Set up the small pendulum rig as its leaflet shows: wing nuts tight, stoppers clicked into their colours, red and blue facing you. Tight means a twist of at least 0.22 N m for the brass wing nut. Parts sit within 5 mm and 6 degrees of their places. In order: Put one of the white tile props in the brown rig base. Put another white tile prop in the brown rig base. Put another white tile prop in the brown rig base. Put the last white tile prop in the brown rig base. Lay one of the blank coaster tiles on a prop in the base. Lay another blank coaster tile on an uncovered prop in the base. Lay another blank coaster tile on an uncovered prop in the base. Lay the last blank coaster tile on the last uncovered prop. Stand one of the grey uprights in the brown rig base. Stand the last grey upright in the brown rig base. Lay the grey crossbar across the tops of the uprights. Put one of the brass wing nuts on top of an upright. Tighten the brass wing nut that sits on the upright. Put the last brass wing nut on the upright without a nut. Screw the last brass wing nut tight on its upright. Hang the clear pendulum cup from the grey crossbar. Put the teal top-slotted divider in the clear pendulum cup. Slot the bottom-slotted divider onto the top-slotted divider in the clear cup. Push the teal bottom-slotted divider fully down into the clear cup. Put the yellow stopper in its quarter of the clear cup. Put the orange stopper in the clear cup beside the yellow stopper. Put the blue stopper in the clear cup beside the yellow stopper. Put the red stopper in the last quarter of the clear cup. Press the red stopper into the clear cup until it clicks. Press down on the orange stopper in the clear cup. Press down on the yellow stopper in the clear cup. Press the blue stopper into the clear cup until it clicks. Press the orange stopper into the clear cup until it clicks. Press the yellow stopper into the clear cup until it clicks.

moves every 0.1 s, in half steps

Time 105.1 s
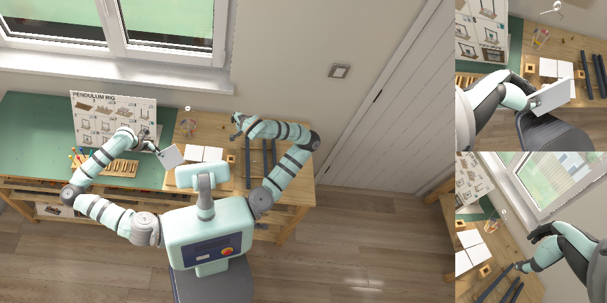C558 R525767448496599516472484595050t513508605i520570605m505571606e597764431 L446814440581551470518430431002t513469604i520456606m506454605e370797380

L534530499476474485500
L534532499478476485500
L532534499478474485500
L532536499477474483500
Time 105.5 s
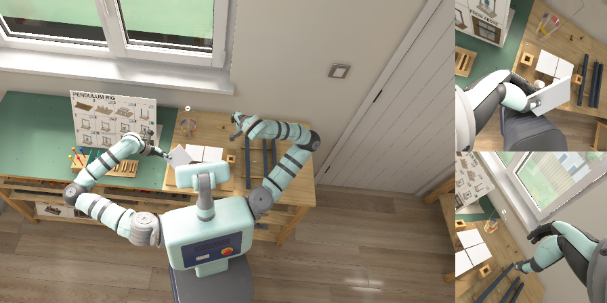C558 R525767448496599516472484595050t513508605i520570605m505571606e597764431 L454821441591536479521417449002t513469604i520456606m506454604e371801382

L530540500477474483500
L528542500478474485500
L526546498478474485500
L524548498479474483500
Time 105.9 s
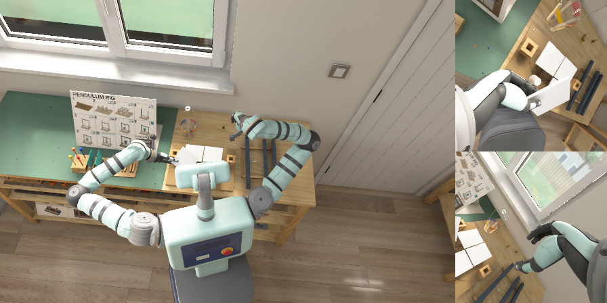C558 R525767448495599516472484595050t513508605i520570605m505571606e597764431 L460831442597521493518407468002t513469604i520456606m506454604e371807383

L522550497479474483500
L519552495479472483500
L518556495479472483500t503489496i498506498m499503499
L516558496479474483500e504550489
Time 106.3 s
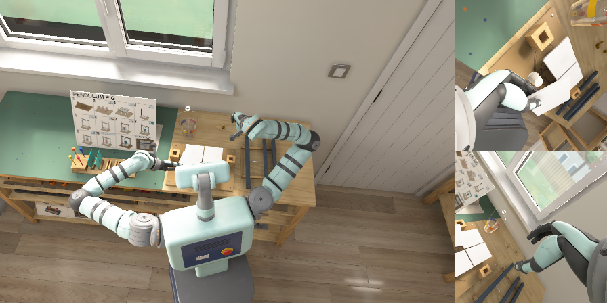C558 R525767448495599516472484595050t513508605i520570605m505571606e597764431 L465843442599508511510401487002t513469604i520455606m506454605e372815381

L513560494481474483500e506554485
L511558492484474484500
L507536495489484492500
hold
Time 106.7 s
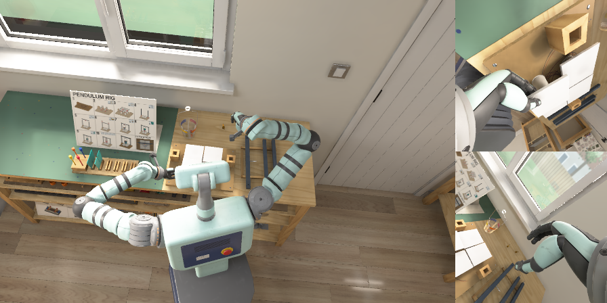C558 R525767448495599516472484595050t513508605i520570605m505571606e597764431 L467854442596500527500400500002t513469604i520455606m505454605e372824378

L502498498500498500500
hold
hold
hold
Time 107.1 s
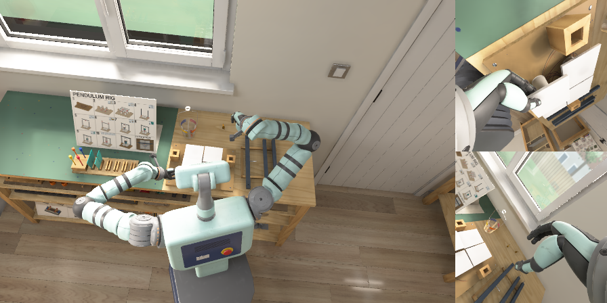C558 R525767448495599516472484595050t513508605i520570605m505571606e597764431 L467854442596500528500400500002t513469604i520455606m505454605e372825378

Lt501490497
L498498498
hold
hold
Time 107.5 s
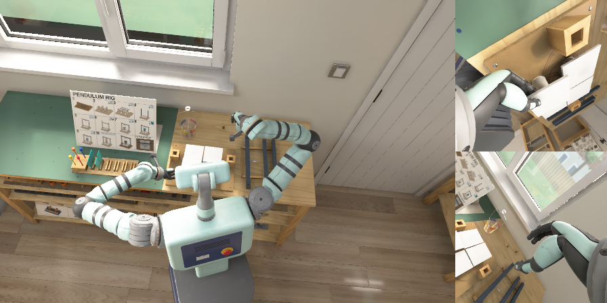C558 R525767448495599516472484595050t513508605i520570605m505571606e597764431 L467855442596500527500400500002t513469604i520455606m505454605e372824378

hold
L504510497498496500500
L506522497496494499500
L504522497
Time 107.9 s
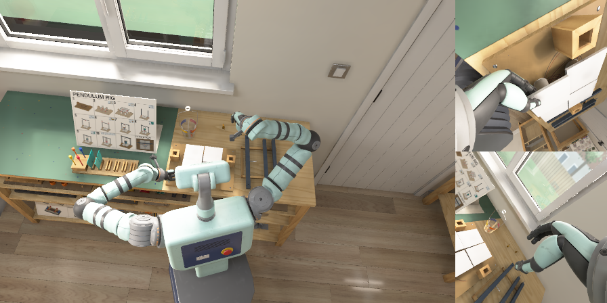C558 R525767448495599516472484595050t513508605i520570605m505571606e597764431 L468858442595500530499400502002t513469604i520455606m505454605e373826378

L502516498500498500500
L502508498
Lt501492497i499506498m500502499
L500498498498500502500t500497499i500502499m500501500
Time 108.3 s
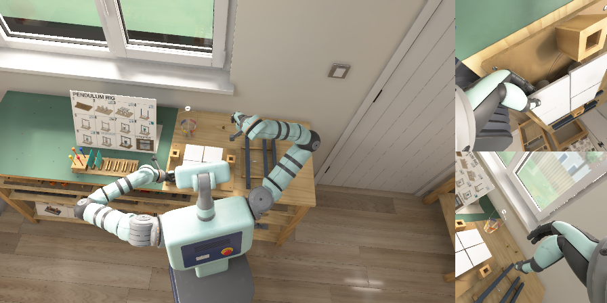C558 R525767448495599516472484595050t513508605i520570605m505571606e597764431 L468860442595500531499400502002t512469604i520455606m505454605e373828378

L500496498t500501500i500499500m500499500
L500496498499500504500t500501500i500498500m500499500
Lt500502500i500498500m500498500
L502496498501500504500t500502500i500498500m500497500
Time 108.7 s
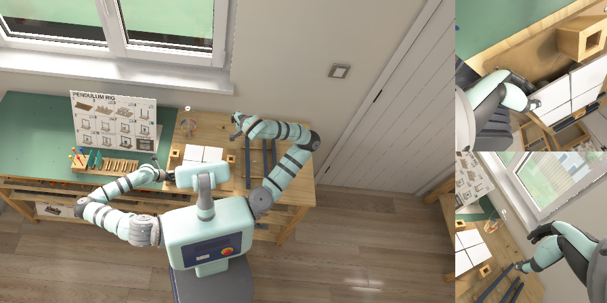C558 R525767448495599516472484595050t513508605i520570605m505571606e597764431 L467860442595503531502400503006t512471604i520453606m505452605e373826379

L502496498499500506500t500505500i499493500m500494500
L500496498497500507500t500503500
L500496498497500508500i500495499
L502496498498500512500
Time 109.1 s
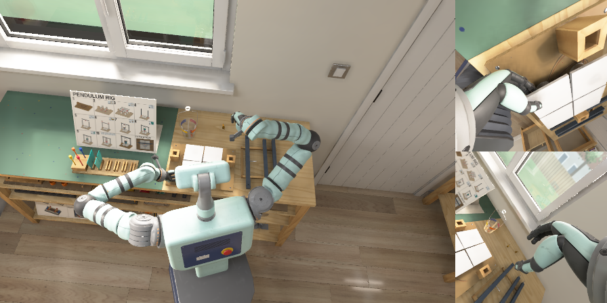C558 R525767448495599516472484595050t513508605i520570605m505571606e597764431 L468860442595509531508400505015t512474604i520446605m505447605e373824380

L502496498496500513500m500498500
hold
hold
Li500501500m500501500
hold
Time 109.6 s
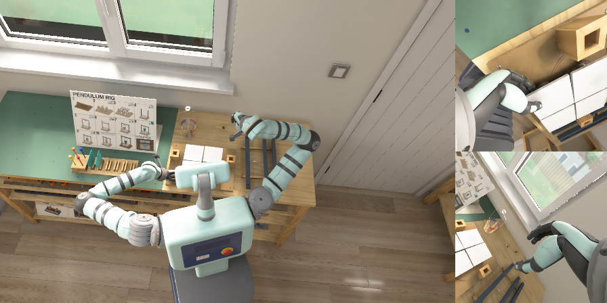C558 R525767448495599516472484595050t513508605i520570605m505571606e597764431 L468860442594514530512401507016t512475604i520446605m505446605e374822383

R494500499t500503500i500497500m500497500 L498496498
R459510508496490499500t500506500i500495500m500495500 L481494493
R426524519490478499500m500495500 L464492487
R425550527488472500500t500505500i500495500m500494500 L453486485
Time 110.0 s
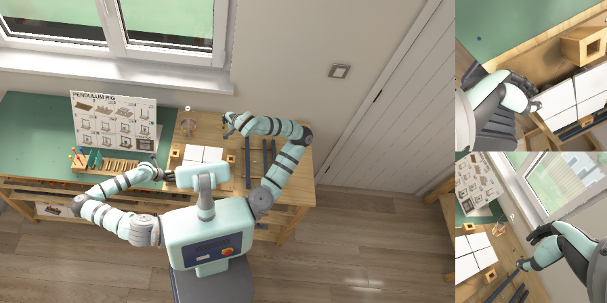C558 R514771451495599510462489592040t513513605i520566605m505566606e590765438 L462859440594514531512401507015t512475604i520447605m505447605e372820379

R448576532490470499500t500504500i500496500e468580559 L451476483502502500500
R480590531492470501500t500501500i500499500m500499500 L447458482504502497500
R508596527494472501500t500509498i499495499m500495498e518620528 L444442478505500495500
R530594524496472501500t500501500i500499500m500499500e532628510 L446444463506500497500
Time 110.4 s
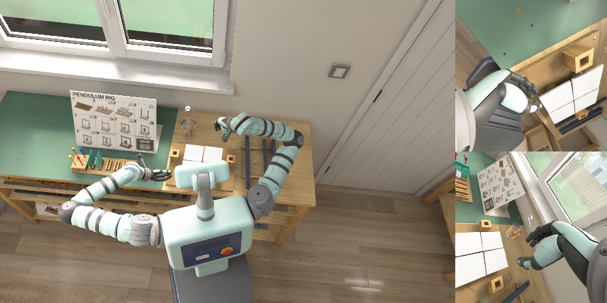C558 R511792458494600503443494582030t513518604i520561605m505561605e589785447 L450850436594511531510401504015t512475604i520447605m505447605e366811367

R542592522496474501500t500506499i499496499m500496499e541626490 L444454450504502497500
R552590521498476498500t500498501i500501501m500501501e545622473 L436464447500502498500
R559584520498476498500i500501500e541618462 L430466450496502501500
R567580516498476498500e535616452 L430462452494502503500
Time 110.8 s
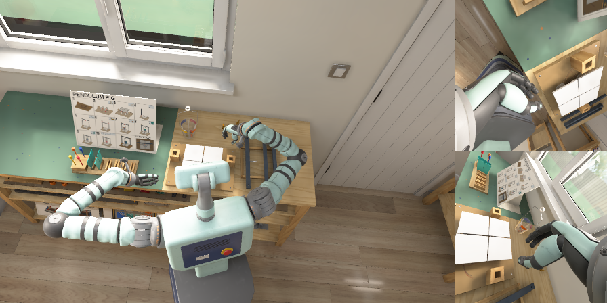C558 R522811462493600500428495569031t513517605i520561605m505561605e598812441 L435842424595512530511401505015t512475604i520447605m505447605e364796349

R573578516498476498500m500501500e528610445 L437460457494500503500
R577574515499476496500e522598440 L462472475
R579572513499478496500e513588439 L489488492500502500500
R580568510499476496500e509576440
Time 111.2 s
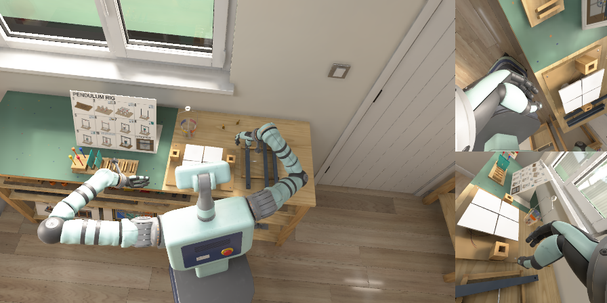C558 R540828466493600499417495555032t513517605i520562605m505562605e604835428 L428837420594514530512401506015t512475604i520447605m505447605e366785341

R582566508499474496500e506562443
R584562506499474496500e505548449 L500498498
R586560506499474494500e504536455
R588556505501472494500e505524463
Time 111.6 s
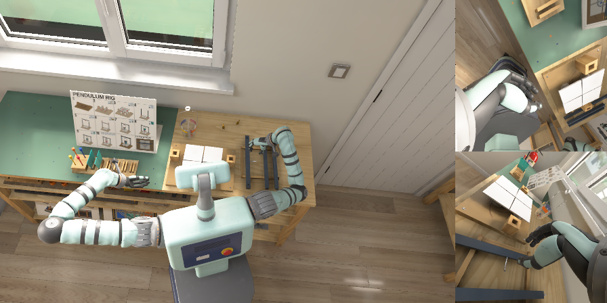C558 R559842468495600498407496538032t513517605i520562605m505562605e605848415 L428837420594513530512401506015t512475604i520447605m505447605e366785341

R587554503501472496500e507514467
R589554501501468496500e520500471
R587550499501464494500e529482476
R581542498501464494500e532470483
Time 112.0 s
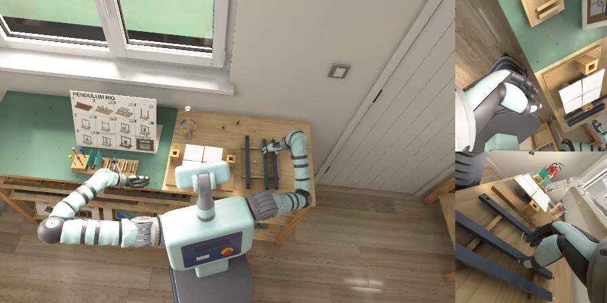C558 R578854468498600499401498514032t513517605i520562605m505562605e610848407 L428837420594513530512401506015t512475604i520447605m505447605e366785341

R568532496501466496500e531464487
R540516496501478496500e519476495
R512502498
hold
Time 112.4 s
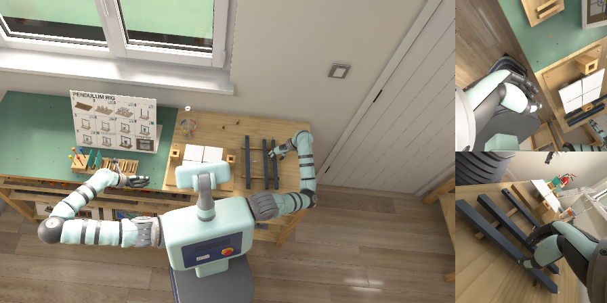C558 R586858468500600500400500501032t513517605i520562605m505562605e614843405 L428838420594514530512401506015t512475604i520447605m505447605e366785341

hold
hold
hold
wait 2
R502498500 L497498496
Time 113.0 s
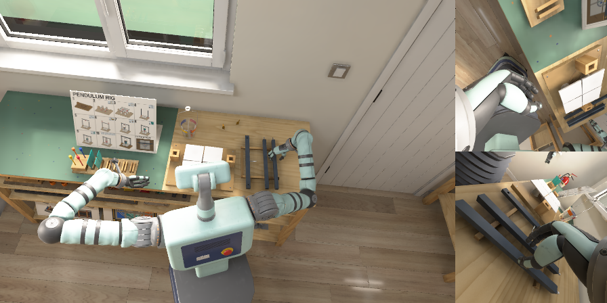C558 R586858468500600500400500501032t513517605i520562605m505562605e614843406 L428838420594513530512401506015t512475604i520447605m505447605e366785341

hold
L500498498
hold
hold
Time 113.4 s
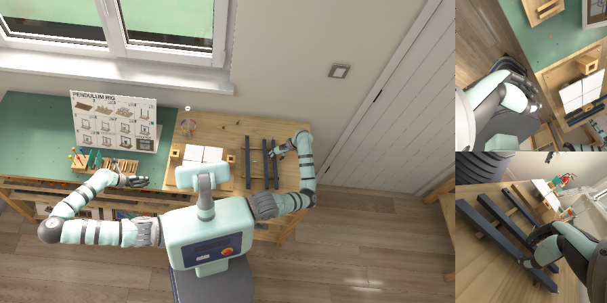C558 R586858468500600499400500501032t513517605i520562605m505562605e614843406 L428838420594513530512401506015t512475604i520447605m505447605e366785341

R499512496e499504494
R499528496502500500500e498510488
R499530496
R500526498
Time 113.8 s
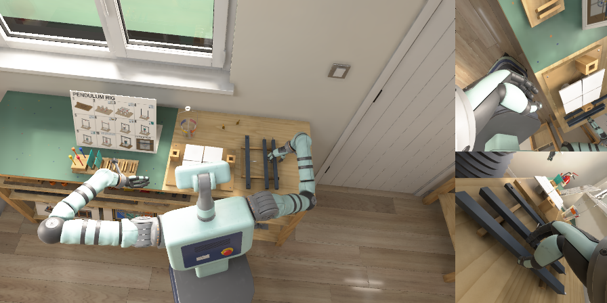C558 R586864468500600500400500501032t513517605i520562605m505562605e613845404 L428838420594513530512401506015t512475604i520447605m505447605e366785341

R500524498
R500522498
R500514498
hold
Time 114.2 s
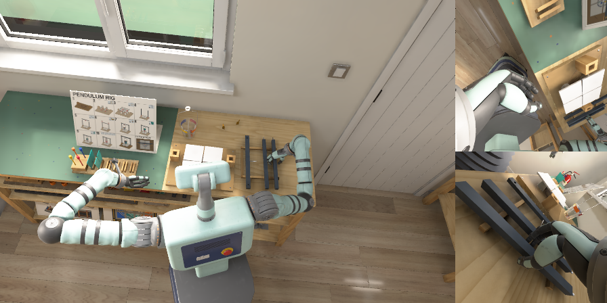C558 R586868468500600500400500501032t513517605i520562605m505562605e612848403 L428838420594513530512401506015t512475604i520447605m505447605e366785341

hold
Rt500504500i500498500m500497500
Rt500506500i500496500m500495500
Rt500506500i500496500m500495500
Rt500505500i500496500m500495500
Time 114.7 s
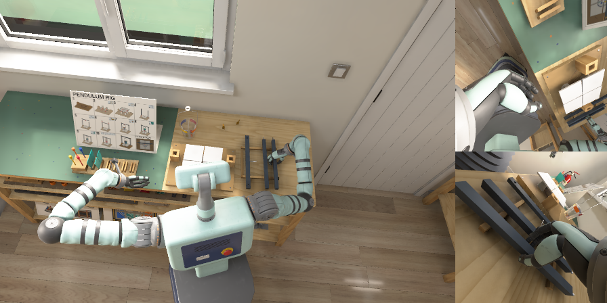C558 R586868468500600500400500501023t513522605i520558605m505557605e611848403 L428838420594513530512401506015t512475604i520447605m505447605e366785341

Rt500505500i500496500m500495500
Rt500504500i500496500m500495500
Rt500505500i500496500m500495500
Rt500500499i500496500m500500499
